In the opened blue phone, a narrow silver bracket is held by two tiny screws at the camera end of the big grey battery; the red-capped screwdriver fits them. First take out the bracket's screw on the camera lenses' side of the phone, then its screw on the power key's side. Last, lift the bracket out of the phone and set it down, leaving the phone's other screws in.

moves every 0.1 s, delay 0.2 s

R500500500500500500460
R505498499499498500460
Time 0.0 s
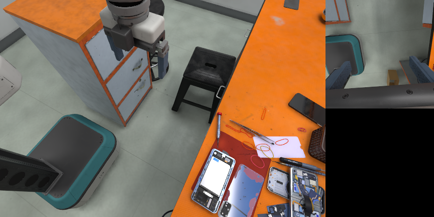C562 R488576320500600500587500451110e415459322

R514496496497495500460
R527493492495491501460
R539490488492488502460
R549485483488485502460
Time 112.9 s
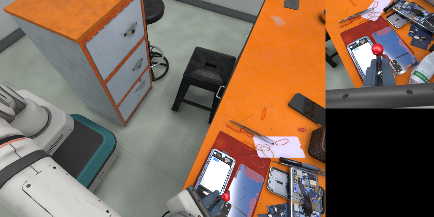C562 R533610249564566540553500415008e420562279

R500503500500489500500
R501502501500489500500
R501502501500490501500
hold
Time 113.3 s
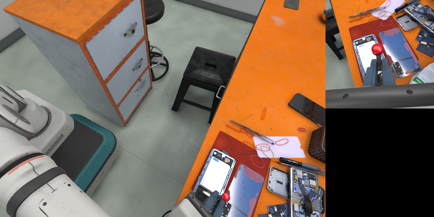C562 R533610249556566550567500425008e425571274

R501502500500498500500
hold
hold
R500499501
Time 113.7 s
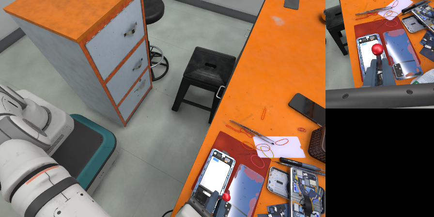C562 R533610250551566555573500432008e428579272

R500497501500501500500
R501496501500510500500
R500496500500519500500
R499495501499524500500
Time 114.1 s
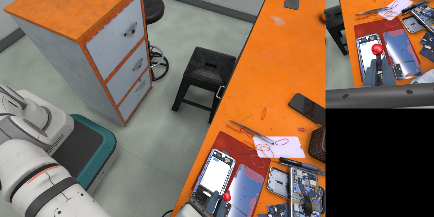C562 R534609250552566554572500431008e426575273

R499498500499532500500
R499498500500541500500
R498497500499542500500
R499499500499537501500
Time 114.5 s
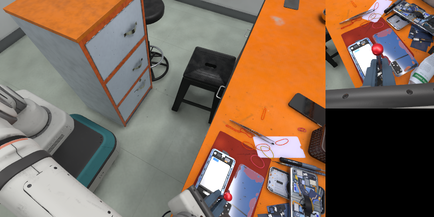C562 R534608249567566535546500411008e418559282

R500500500499532501500
R499499500500529500500
R500499500500526499500
R501499500500522499500
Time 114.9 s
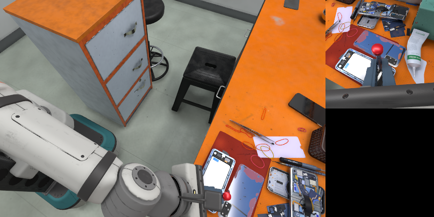C562 R533608250574567495493500400008e410546295

R501500500500520500500
R500500500500521500500
R499500500500522500500
R500500500500525500500
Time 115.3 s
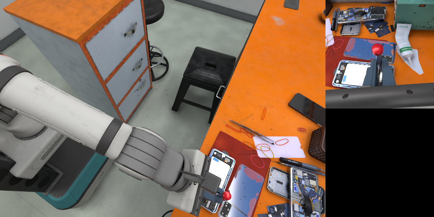C562 R533608250569566471461500408008e410544302

R500501498500528500500
R500500498499530499500
R499500499499535499500
R500500499500542499500
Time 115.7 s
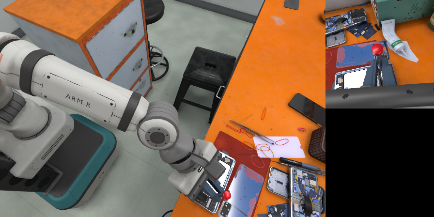C562 R533608250552567446428500431008e417548307

R501502500500542500500
R500503500499536500500
R500503501499530500500
R500503500500522500500
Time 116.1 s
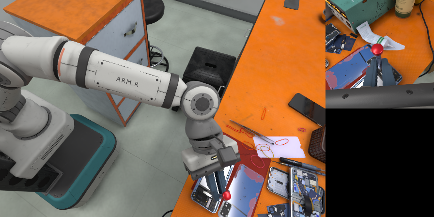C562 R533608249520566428404500473008e430559309

R499503500500512500500
hold
hold
hold
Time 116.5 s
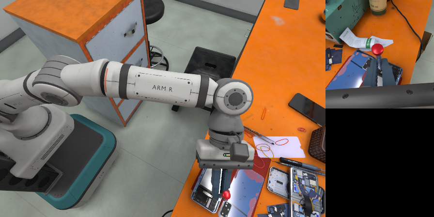C562 R533610250496566425400500505008e443578309

hold
R500499500
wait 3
R500503500
R500505500500499500500
R500504500500496500500
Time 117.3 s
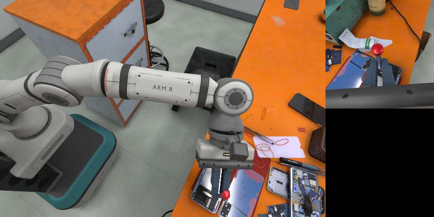C562 R533609250496566425400500505008e443578309

R500503500500492500500
R500503500501490500500
R499503500501489500500
R499503500501488501500
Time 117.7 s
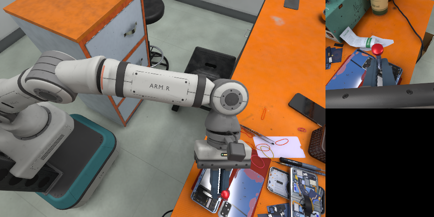C562 R533610250502565424400500498008e439570310

R500503500501487501500
R500503500501487501500
R500503500501486501500
R500502500501485501500
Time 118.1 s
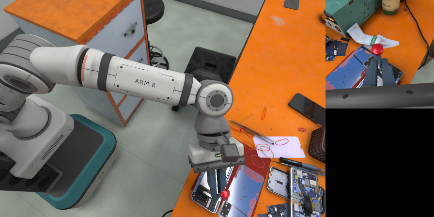C562 R533610250515565426402500480008e432561310

R500502499501484501500
R500502499501483501500
R499502500501481501500
R500502500500480500500
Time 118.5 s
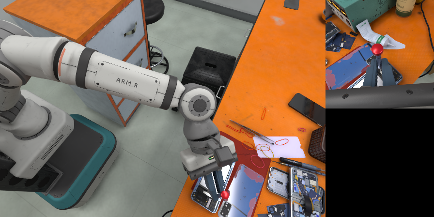C562 R533610250529565430407500462008e426555309

R500502500500480500500
R500502499501481501500
R500502499501482501500
R500502499500483501500
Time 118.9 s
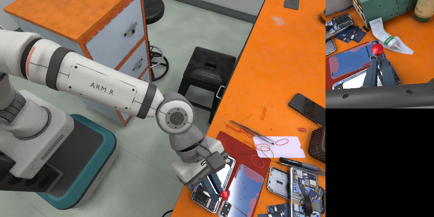C562 R533610250549565442423500436008e416547307

R500502500500485501500
R500502499500487501500
R500502500500488501500
R500502499500488501500
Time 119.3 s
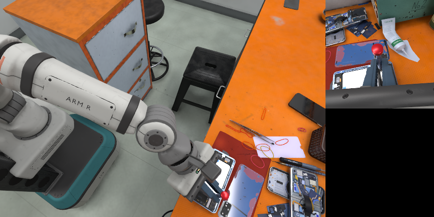C562 R533610250561566455440500420008e412545304

R500502499500489501500
R500502499500489500500
R500502500500489500500
R501502499500489501500
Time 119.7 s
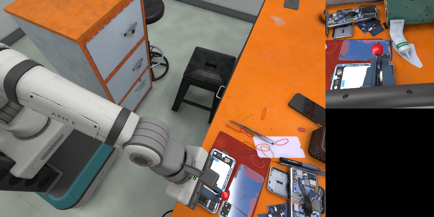C562 R533610250566566465453500412008e411544303

R501502499500490501500
R500502499500490501500
R500502500500489501500
R500503500500488501500
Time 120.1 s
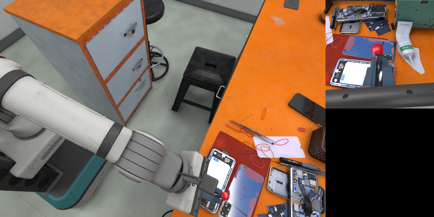C562 R533610249572566476468500405008e409544300

R500502500500488500500
R501502500500487501500
R501503499500485501500
R501503499500483501500
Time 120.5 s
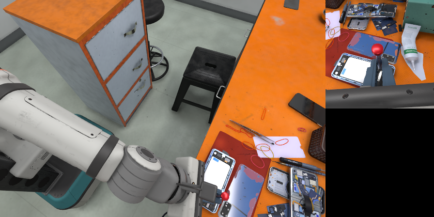C562 R533610250575565488484500401008e410545296

R500503499500482500500
R501502500500481500500
R501502500500480500500
R501502500500480501500
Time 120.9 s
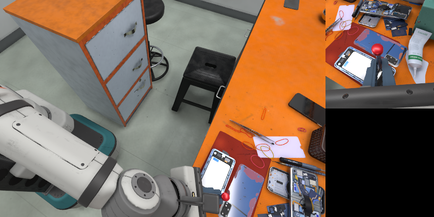C562 R533610249575566504505500400008e411548292

R501503500500481501500
R501503500500482500500
R500503500500483500500
R500503500499484500500
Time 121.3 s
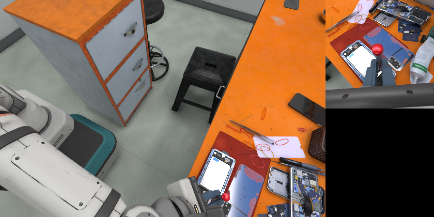C562 R533610249571566525532501405008e415554285

R501503500499485501500
R501503500500486501500
R501503500500487500500
R500503500500488500500
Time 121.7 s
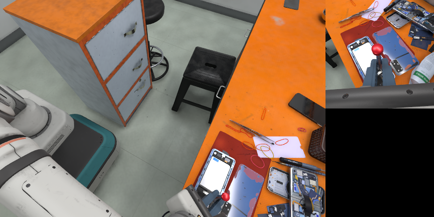C562 R533610250564566540553500415008e420562279

R501503500500489500500
R501503500500490500500
R501502501500491500500
R501502501499494500500
